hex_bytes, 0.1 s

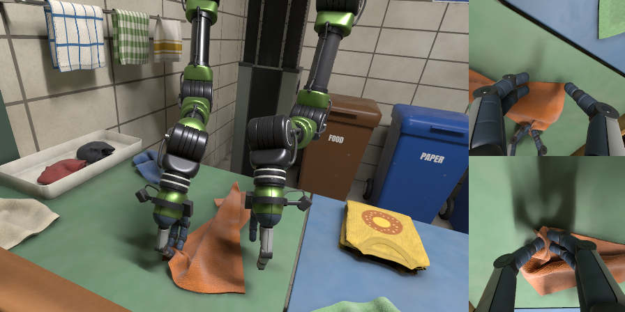R -101 444 443, 0 100 0, 30 0 95, 4, tips 0 -12 146, 12 8 147, -12 10 147. L 86 400 411, 0 100 0, 1 0 -100, 55, tips 0 37 146, 12 -36 147, -12 -35 146. Base. Camera 1273, 4 43 90, 100 -8 0

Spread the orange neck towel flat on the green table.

7FD7FB7FE8017F2801FFF8008008008008008008008008007F38058068008008008F1800800800800800800800800800800800800
